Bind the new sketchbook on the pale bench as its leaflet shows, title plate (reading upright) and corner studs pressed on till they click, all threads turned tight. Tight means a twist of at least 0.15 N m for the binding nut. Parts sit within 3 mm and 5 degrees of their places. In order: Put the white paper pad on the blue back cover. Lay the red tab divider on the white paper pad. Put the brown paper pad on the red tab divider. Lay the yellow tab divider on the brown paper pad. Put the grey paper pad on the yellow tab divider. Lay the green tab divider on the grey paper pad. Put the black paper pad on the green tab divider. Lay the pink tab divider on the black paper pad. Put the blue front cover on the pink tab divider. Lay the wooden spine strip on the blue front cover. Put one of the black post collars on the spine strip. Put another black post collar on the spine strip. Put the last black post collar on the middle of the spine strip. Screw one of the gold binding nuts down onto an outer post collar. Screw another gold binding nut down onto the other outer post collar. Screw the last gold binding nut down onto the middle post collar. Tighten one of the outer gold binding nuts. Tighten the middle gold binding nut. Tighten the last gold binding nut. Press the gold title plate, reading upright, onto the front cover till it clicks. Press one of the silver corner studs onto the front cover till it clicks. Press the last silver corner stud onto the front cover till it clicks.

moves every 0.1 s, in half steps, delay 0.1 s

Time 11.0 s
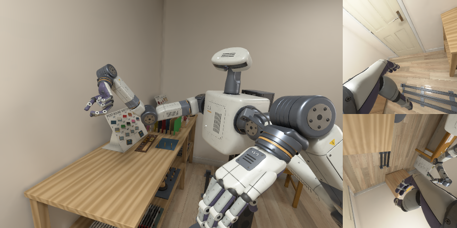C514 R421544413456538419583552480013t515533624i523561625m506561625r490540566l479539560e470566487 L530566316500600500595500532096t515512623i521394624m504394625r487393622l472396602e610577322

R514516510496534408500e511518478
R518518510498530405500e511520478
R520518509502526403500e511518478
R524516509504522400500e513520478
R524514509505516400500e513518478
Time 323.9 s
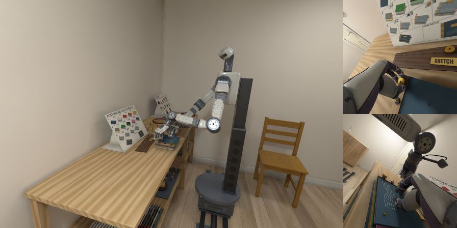C514 R507637582467574442463433435009t516538622i524561625m507561625r490540566l479539559e578583681 L482635558500600500589500546011t516468624i527442625m502443624r490459557l479459552e580592533

L493502497500530500500
L495502495500530500500t501463482i497522490r500499499
L495502495500530500500
L493502497500530500500
L493502497500530500500t497463482r500499499
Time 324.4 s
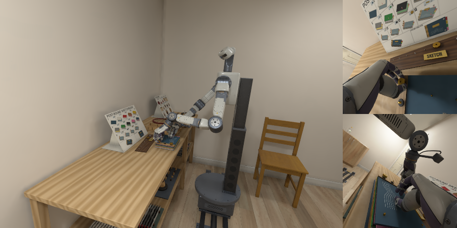C514 R507637582467574442463433435009t516538622i524561625m507561625r490540566l479539559e578583681 L482635558500600500597500523011t519468624i523439626m502444624r490458556l478458551e581587525

L493502497500530500500
L493502497500532500500
L494502499500530500500t494464482i497524489m503513493
L494502499500520500500
Rt499468504 Lt491464482m503511494
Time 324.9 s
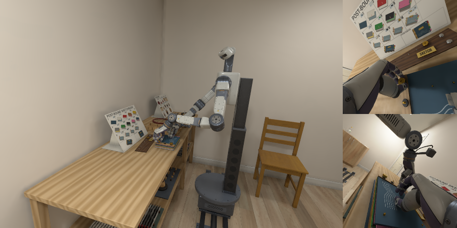C514 R507637582467574442463433435009t515538622i524561625m507561625r490540566l479539559e578583681 L482635557500600500600500498010t522467624i521438626m502446623r490457556l478458551e580581518

hold
Lt486463481i504527488m501508495
hold
L495502505500498500500m500507496
L495502505500488500500i494523490
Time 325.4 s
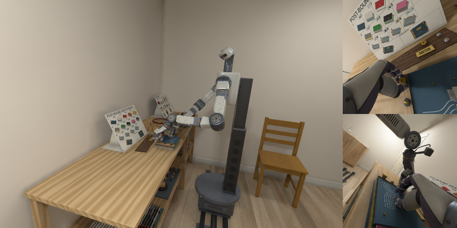C514 R507637582467574442463433435009t515538622i524561625m507561625r490540566l479539559e578583681 L482636557500600500600500495010t524468624i526438626m505446623r490457556l478458551e580580517

L495502505502482500500t493479493i495513496m500504498
Lt500498500i500501500m500501500
Lt502502500i503499500m501500500
L494502503t501504499i501496499m501497499
Rt499469504 Lt498506499i500493499m501491500r500501502l500501501
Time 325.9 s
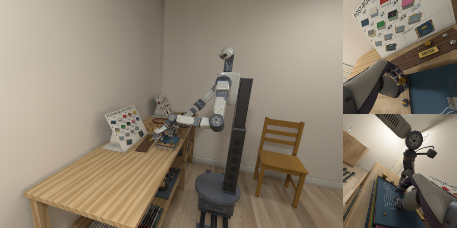C514 R507637582467574442463433435009t515538622i524561625m507561625r490540566l479539559e578583681 L482635557500600500600500505014t525470625i526437626m505445624r490457556l478458551e580582520

Lt493505500i499495500m501488501r500502504l500501503
Lt492502500i498498500m501489501
Lt494499501i498501500m501495501r500501506l501502506
Rt499469505 L496500499t496499501i498501500l500500503
L496496499i499500500r500500504l500500503
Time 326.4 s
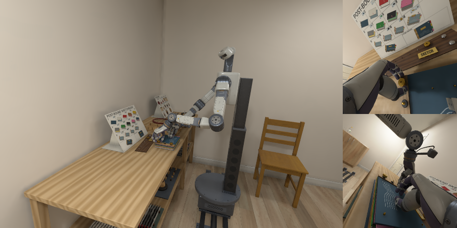C514 R506637582467574442463433435008t516538621i524561625m507561625r490540566l479539559e578583681 L482635558500600501600500504028t517475624i525432625m506431625r490459560l478460555e580582520

L496488499t499502500i500498500m500499500r500500502l500500502
L498480498r500500502l501501503
Rt499468504 L493476505500498500500i500499500r500500502
Rt499467504 L481478521500492500500
L462486546500482498500i500499500m500499500
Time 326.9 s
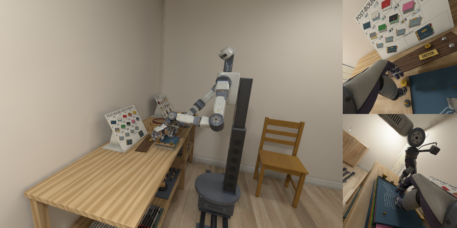C514 R507637582467574442463433435008t516539622i524561625m507561625r490540566l479539559e578583681 L482631558500600501600500505030t515476625i524431625m506431625r490459565l479461559e580581519

Rt499466504 L442496575500470498500i500499500
L429502597500462498500t500501500m500499500
Rt498465504 L423502608500458500500i500499500
L422506604500456500500t500502500i500499500m500499500
L426512600500458500500e419500633
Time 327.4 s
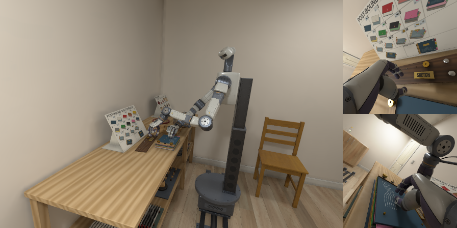C514 R507637582467574442463433435008t516539622i524561625m507561625r490540566l479539559e578583681 L469629576501600501596499529032t515477625i524430626m506430625r490459566l479461560e564590542

Rt498464503 L438522584498468500500t500501500
L456538559498482500500
Rt498463503 L476542530
L489530510
hold
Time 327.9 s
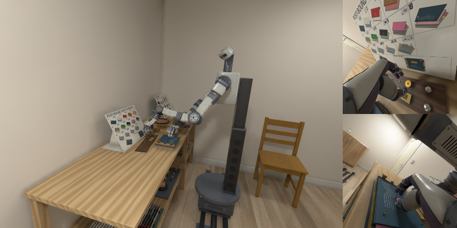C514 R506637582467574442463433435009t516538622i524561625m507561625r490540566l479539559e578583681 L457635595501600500586499550034t515478625i524429626m506429625r490459566l479461560e551589566

hold
hold
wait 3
L497526496
L497548494
L497552496
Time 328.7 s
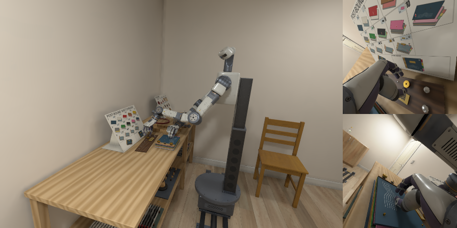C514 R507637582467574442463433435009t516538622i524561625m507561625r490540566l479539559e578583681 L456637595500600500587500550034t515478625i524429626m506429625r490459566l479461560e551589566

L496536499t500494500i500506500m500505500
Rt498465503
L498510498i500506500m500505500
Lt500494500i500506500m500505500
Rt498465504 Lt500495500i500506500m500505500
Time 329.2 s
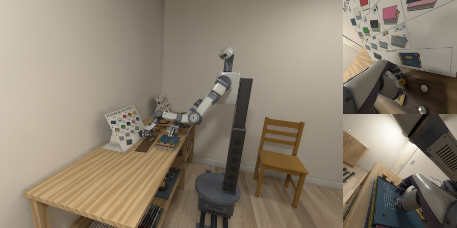C514 R507637582467574442463433435009t515538621i524561625m507561625r490540566l479539559e578583681 L456644594500600500587500550024t515473625i524435626m506433625r490459566l479461560e551590567

L498506498500500500500t500494500i500506500m500505500
Rt498466504 Lt500498499i500501499m500505500
Lm500505500
Rt498467504 Lt500492498i499505499m500501499
Lt501484496i498509498m500503498r500500498l500500498
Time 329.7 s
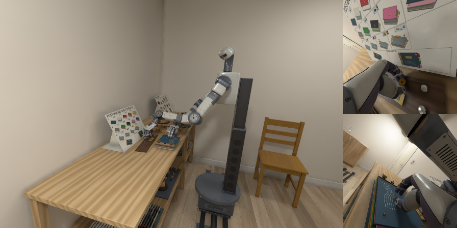C514 R507637582467574442463433435009t515537621i524561625m507561625r490540566l479539559e578583681 L456644594500600500587500550019t515473625i524438625m506440626r490459566l479461560e552590567

Lt502478494i498512497m499506497r500500497l501500497
Rt499468504 Lt502478493i498512496m499508496
L496504499r500500497l501499497
L496498499r500500497
L496488499i497513496l500500498
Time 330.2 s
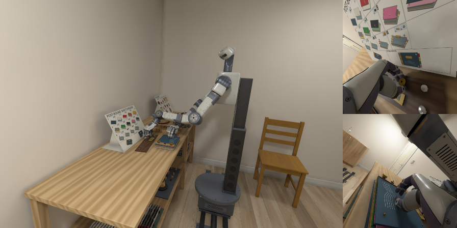C514 R507637582467574442463433435009t515538621i524561625m507561625r490540566l479539559e578583681 L456644594500600500587500550015t514470624i525439626m506440625r490459563l479461557e552590567

Rt499469505 L496478499t503485496i498510497m500505498r500500497l500500498
L498468498l500500498
Rt499469505 L499452496r500499497l500499498
L503438492500498500500l500499498
L519430475500484500500e503500479
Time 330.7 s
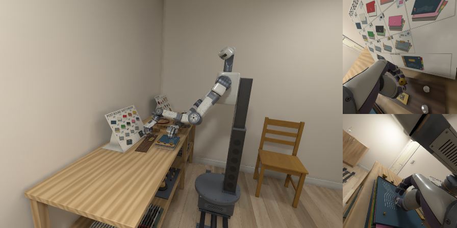C514 R507637582467574442463433435008t516539622i524561625m507561625r490540566l479539559e578583681 L456637594500600500587500550016t515470625i525439626m506440625r490459559l479460553e551590566

Rt498467504 L538434454500464498500r499499498l500499498e513506478
Rt498466504 L564458428500438498500t502483495i498511496e528516484
L582484409502418498500t502481494i497512496m500506497l500499499e541524492
Rt498465503 L591502402500408500500t503479494i497513496m500507497r500499499e546526497
L590504400500406498500
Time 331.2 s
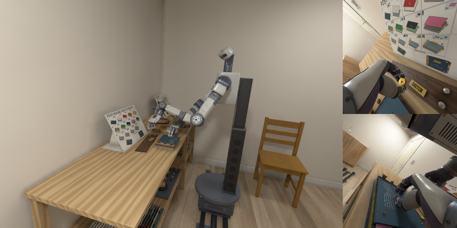C514 R507637582467574442463433435008t516539622i524561625m507561625r490540566l479539559e578583681 L468624582500600501563500578015t514470625i525439626m506440625r490458556l478458551e556592562

Rt498464503 L587506404500410498500
L580504409500416498500e540524541
Rt498465504 L571510423498436498500e545524558
L561518436499458496500e544520538
L540520458498480498500
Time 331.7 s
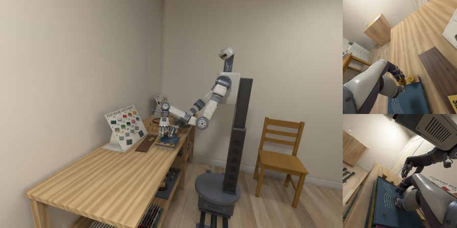C514 R507637582467574442463433435009t516538622i524561625m507561625r490540566l479539559e578583681 L489624559499600501497499600015t515470625i524439626m506440625r490457556l478458551e567598567

L515512478498492498500t502482495i498512496m500506498
Rt498466504 Lt502485496i498511496m500504498
hold
hold
hold
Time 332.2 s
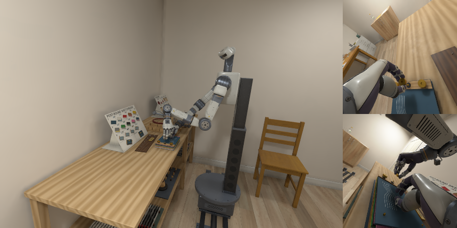C514 R507637582467574442463433435009t516538622i524561625m507561625r490540566l479539559e578583681 L495626554500600500488500599016t515470625i524439626m507440625r490457556l478458551e571600568

hold
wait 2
L498518500
Rt498467504 L500530500
L500536500
L498530500
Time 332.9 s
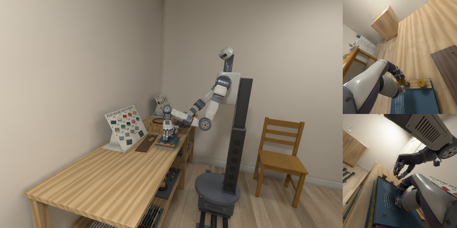C514 R507637582467574442463433435009t515538622i524561625m507561625r490540566l479539559e578583681 L495628554500600500488500599016t515470625i524439626m507440625r490457556l478458551e572600568

L498522498
Rt499467504 L498516498
L498512498
L496512499
L496510499
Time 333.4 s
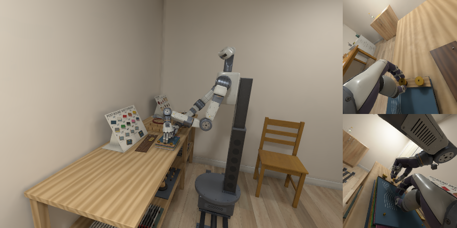C514 R507637582467574442463433435009t516538622i524561625m507561625r490540566l479539559e578583681 L495633554500600500488500599016t515470625i524439626m507440625r490457556l478458551e573600569

L496510499
hold
Rt499468504
Lt504483495i498511496m499506498
Lt504481494i498512496
Lt504479493i498513495m499507497
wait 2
L496506499500544500500t504476492i497515495m500508497
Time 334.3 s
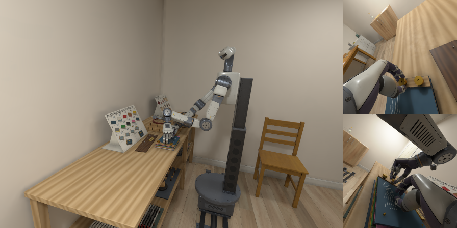C514 R507637582467574442463433435009t516538622i524561625m507561625r490540566l479539559e578583681 L495634554500600500488500599015t514470625i525439626m505440625r490457556l478458551e573600569

L496506499500590500500e567508419
L497504496500620500500t505476491m500509496
L495506497502622498500
Rt499469504 L496506499500622498500t505475491e566468369
L494506501500622500500m500507497
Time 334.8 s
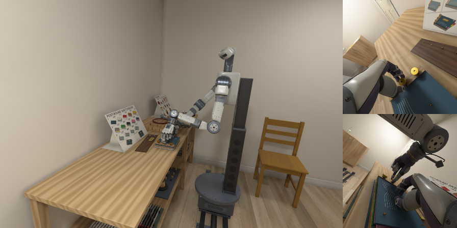C514 R507637582467574442463433435009t515538622i524561625m507561625r490540566l479539559e578583681 L495634554500600500553500585015t515470625i525439626m506441624r490457556l478458551e587601551

L496506501502622500500
Rt499469505 L496506501502622500500e513406355
L496506503502620500500
L498506502502616498500
L498506502502604498500
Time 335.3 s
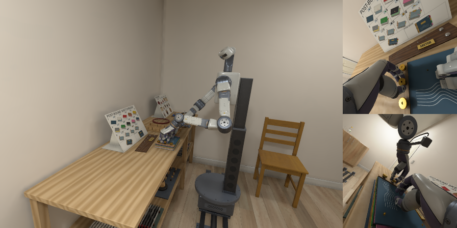C514 R507637582467575442463433435008t516538622i524561625m507561625r490540566l479539559e578583681 L495634554500600499600500498015t514470625i525439626m506440625r490457556l478458551e593582517

Rt499468504 L498506502502588498500
L498506500502580498500e438420463
Rt499467504 L498506498502578498500i496516494
L498506498502580498500
Rt499466504 L498506500502584498500
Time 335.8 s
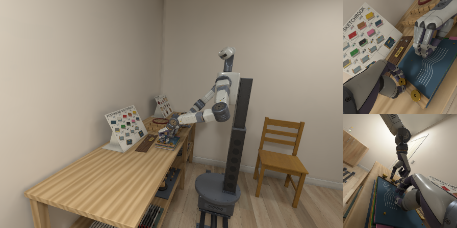C514 R507637582467574442463433435008t516539622i524561625m507561625r490540566l479539559e578583681 L494634554500600499570499429015t514470625i525439626m506440625r490457556l478458551e578558501

L498506500502598498500
L498506500502612498500
Rt498465504 L498506500500620498500
L500506500500622498500
L500506500500622498500e407506568
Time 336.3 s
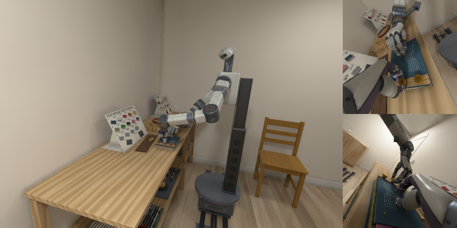C514 R507637582467574442463433435008t516539622i524561625m507561625r490540566l479539559e578583681 L494634554499600500494500400015t515469625i524438626m506440624r490457556l478458551e564565511

Rt498464503 L500506500500622498500t503481494i498514495m500506498
L500506500498622498500t501492498i499505498m500502499
L500506498497618496500t500501500i500499500m500499500
Rt498464503 L498504498497582496500t500503500i500497500m500497500
Lt500504500i500495500m500495500
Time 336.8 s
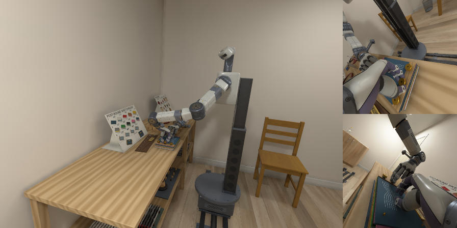C514 R507637582467574442463433435009t516538622i524561625m507561625r490540566l479539559e578583681 L495634554499600501412499453017t515471625i524438626m506440625r490457556l478458551e545565526

Lt500504499i499494499m500493500r500502503l500501501
Lt500502499i499496499r500502506l501502505
Rt498466504 Lt500499500i500499500m500498501r500501504l500502504
Lt500499500r500499505l501501506
Lr500500505
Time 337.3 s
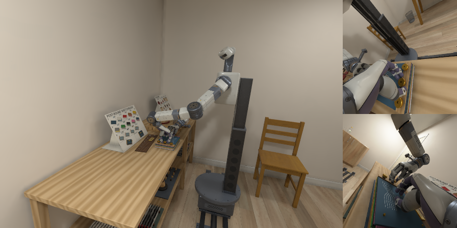C514 R507637582467574442463433435009t515537621i524561625m507561625r490540566l479539559e578583681 L495635554500600500406500467028t515475624i523431625m506432625r490459560l478460554e543565529

Rt498467504 L496502501i500501500r500501505l501501504
Ll500500502
Ll500500501
Rt498468504
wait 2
L498504498500456500500
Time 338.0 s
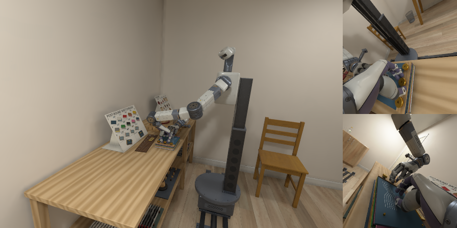C514 R507637582467574442463433435009t515538621i524561625m507561625r490540566l479539559e578583681 L495634555500600500406500467026t515474624i524433626m506433626r490460566l479461559e543565529

Rt499469504 L498504498500410500500
Rt499469505 L499504496500382500500e563500436
L498502498500380500500
Rt499469505 L498502498502378500500
L496502499502378500500
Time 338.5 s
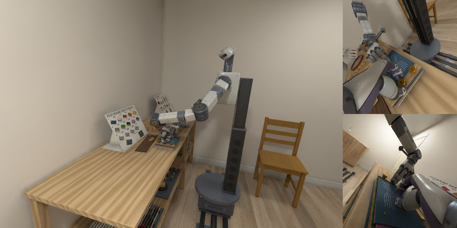C514 R507637582467575442463433435008t516538622i524561625m507561625r490540566l479539559e578583681 L495635554500600499447499415026t515474624i524433626m506433626r490460566l479461559e553565519

L495502497502376502500
L496502499500382502500t500499500e575454434
Rt498467504 L498502498500396502500
Rt498466504 L496502501502414502500
L496502501502422502500e526466474
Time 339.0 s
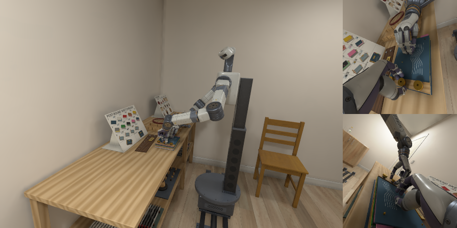C514 R507637582467574442463433435008t516539622i524561625m507561625r490540566l479539559e578583681 L495635554500600498541498409025t515473624i524433626m506433626r490460566l479461559e571558503

L498502502502428500500e535500489
Rt498465503 L499502504502428500500e554546508
L498504500502426500500e565580527
Rt497464503 L496504499500418500500
L495504497498404500500
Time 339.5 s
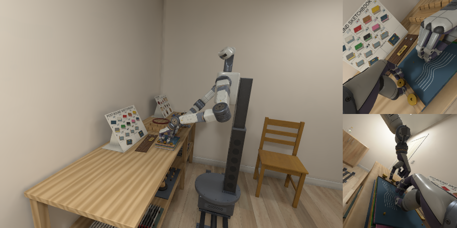C514 R507637582467574442463433435008t516538622i524561625m507561625r490540566l479539559e578583681 L495635555501600500587500451025t515473624i524433626m506433626r490460566l479461559e582561502

L493502497498390500500
L493502497498382500500
L494502499500380500500
Rt498466504 L496504501500378500500
L496504501498378498500t500496500i500506500m501505500
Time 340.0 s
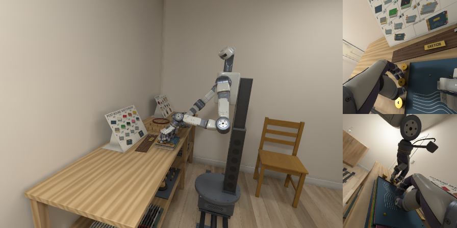C514 R507637582467574442463433435009t515538622i524561625m507561625r490540566l479539559e578583681 L495634554500600501592500538025t515473624i524433626m506433626r490460566l479461559e593590527

L496504503498378498500e435546637
L496504503500380498500t500501500i500506500m500506500
L496504503500380498500i500502500m500506500
Rt498467504 L495504505499414496500m500506500
Rt499467504 L495502505499496496500m500503500e488498504
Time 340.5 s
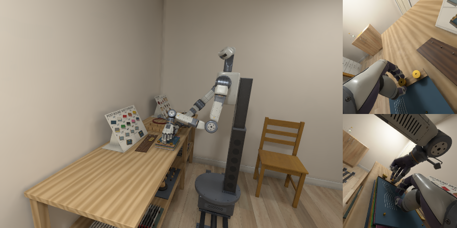C514 R507637582467574442463433435009t515538622i524561625m507561625r490540566l479539559e578583681 L495635554499600501515499599020t514474624i524438626m506439626r490460566l479461559e580601559

L494502503500576498500t501491498i499506498m499505497r500500499e546498427
L496504503500616498500t502483496i499510497m499509495r500500497l500500498
L496502503500622498500t502476493i498513496m499512494l501500497
L494502503500622500500t502478493i498513495r500500497e559456366
Rt499468504 L494502503502622500500i497514495r500500497l501499498
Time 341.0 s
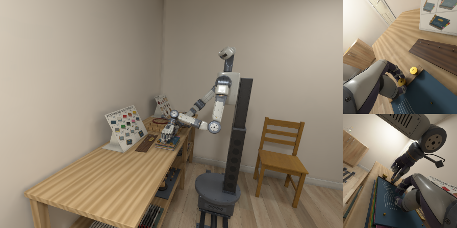C514 R507637582467574442463433435009t515538622i524561625m507561625r490540566l479539559e578583681 L495635554500600500558500581016t515471624i524439626m506441625r490460564l479461558e587599546

L496502503502620500500t502479493r500500497l501500498
L498502502502620500500r500500497l500500498
L499502504502618500500
L499504504502610500500r500499497l500500498
Rt499469504 L499502504502596498500
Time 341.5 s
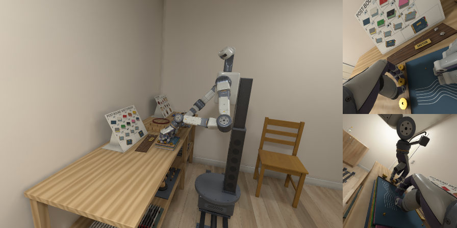C514 R507637582467575442463433435009t516538622i524561625m507561625r490540566l479539559e578583681 L495635554500600499600500492015t514470624i524439626m505441626r490460560l479460554e591578513

L498502502502584498500t504479493r500499498l500499498
L498504500502576498500
Rt499469505 L498504498502572498500
L498502498502570498500t505478493r499499499l500499499
L498502498502572498500
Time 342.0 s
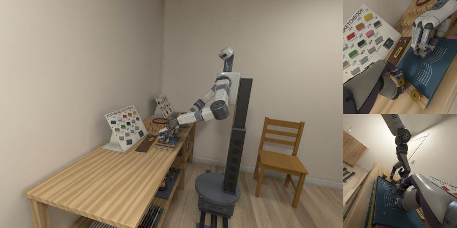C514 R506637582467575442463433435008t516538621i524561625m507561625r490540566l479539559e578583681 L495635554500600499569499428015t514471624i524440626m505441626r490459557l478459552e576555500

L498504500502582500500
Rt498468504 L500504500502602500500i498514495r500498499
L500504500500614500500
Rt498467504 L498504498500622498500
L498504498500620498500
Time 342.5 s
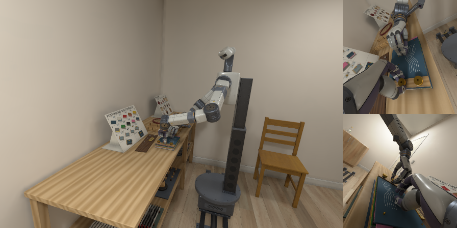C514 R507637582467575442463433435008t516539622i524561625m507561625r490540566l479539559e578583681 L495635555499600500500500400015t515471624i524440626m505442625r490457556l478459551e565563509

Rt497466504 L498502498500622498500t502479493m500509496e409500568
L498502498500620498500t501490497i499506498m500504498
L497502496498620498500t499500500i500499500m500499500
Rt497465504 L497502496498592498500t500502500i500498500m500497500
L495502497498548500500t499504500i500496500m500496500
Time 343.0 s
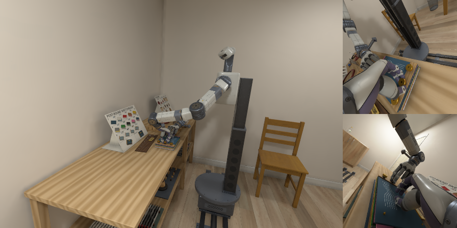C514 R507637582467574442463433435008t516539622i524561625m507561625r490540566l479539559e578583681 L495635555500600500414500448017t516472624i525439626m506441626r490457556l478459551e545564526

L497504496t500505500i499494500m500492500r500502502l500501502
Rt497464503 L497504496500502500500t500502500i499494499r500503504l501503503
Lt500499500i499497499r500502507l501502505
Rt497464503 L496504499i500500499m501499500l501501503
Rt497464503 Lt500498500i500501500r500500503l500500502
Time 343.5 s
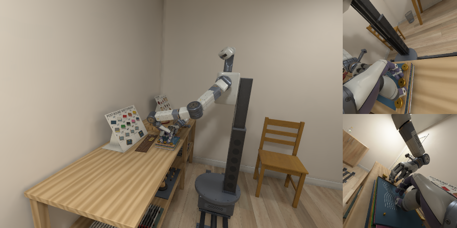C514 R507637582467574442463433435009t515538622i524561625m507561625r490540566l479539559e578583681 L495635554499600500405499468028t515476624i524432625m506433626r490460560l479461554e543564528

L496504501500490500500r500500502l500500502
Rt498464503 L496504499500450500500r500500502
L498504498500408500500r500500502
L499504496502384500500r500500502l501500502
Rt498465504 L497502496502380500500e574492428
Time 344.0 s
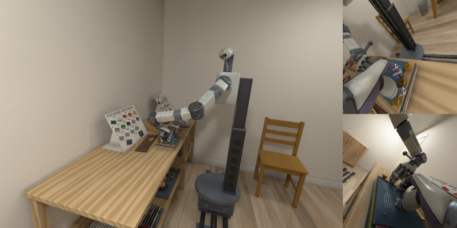C514 R507637582467574442463433435009t515537622i524561625m507561625r490540566l479539559e578583681 L495635555499600499419499441026t515474624i524432625m507433626r490459564l478461558e547565525

L496502499502380500500
L496502499502380500500
Rt498466504 L498502498502378500500
L498500498500382502500
L498500500500400502500
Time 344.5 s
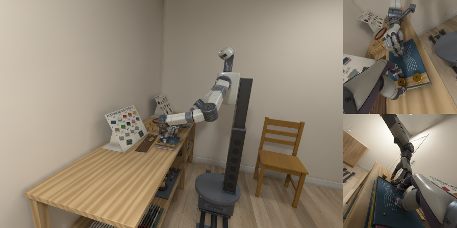C514 R507637582467574442463433435009t515537622i524561625m507561625r490540566l479539559e578583681 L495635554501600499508499400026t515474624i524432625m507433626r490459566l479461559e566561508

L496502501502420502500e525448464
L496504501502432500500
L498504502500434500500e520484487
L499502504502434500500e544530500
L498502502502434502500e561566513
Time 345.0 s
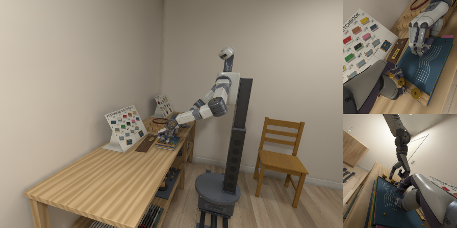C514 R507637582467574442463433435009t516538622i524561625m507561625r490540566l479539559e578583681 L495635554501600499571499429026t515474624i524433625m507433626r490459566l479461559e573551499

L495504497500430500500
L493504497498416500500
L493504497498398500500
L495502497500384500500
L495502497500378500500
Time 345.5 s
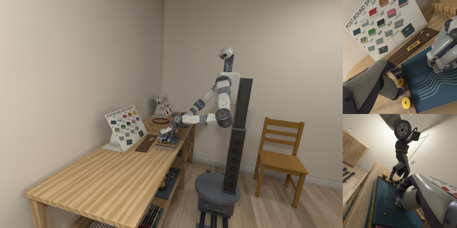C514 R507637582467574442463433435009t515538622i524561625m507561625r490540566l479539559e578583681 L495635554500600500599500488026t515474624i524433625m507433626r490459566l479461559e589573509

L496504499498378500500
L494504503498378498500t500497500i500503500m500504500
Rt498465503 L494502503498380498500t500495500i500504500m500506500e445560635
L494504503500378498500t500498500i500504500
L496504501500380498500t500501500i500505500m500506500
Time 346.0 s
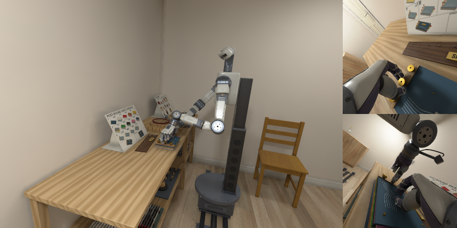C514 R507637582467574442463433435009t515538622i524561625m507561625r490540566l479539559e578583681 L495635554499600501561500579022t515472624i524435625m507436626r490459566l479461559e587597542

L494504503500386498500i500505500m500506500
L495502505498454498500i500505500m500506500e462500544
Rt498465504 L495502505498540498500i500505500m500501499
L496504503499602496500t501492498i499503499m499506497
Rt498466504 L496502503502620498500t501483495i498507497m499509495r500500497l500500498e567478379
